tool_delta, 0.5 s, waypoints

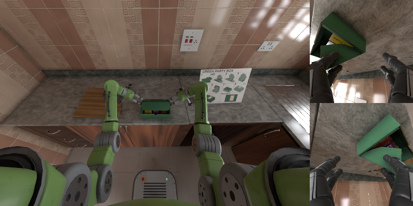R 152 617 526, -44 81 39, -74 -7 -67, 102, tips 18 -58 147, 18 60 146, -18 58 147, -18 -57 146. L -135 619 534, 47 81 35, -68 8 73, 103, tips 18 58 147, 18 -61 146, -18 -57 147, -18 58 147. Base. Head 0 52. Camera 1632, 0 79 61, 100 0 0

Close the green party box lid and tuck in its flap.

R504480473499501498486t500505500i500491500m500493500r500507500 L512492493498499499501t500499500i500500500m500497500r500500500 B500500500
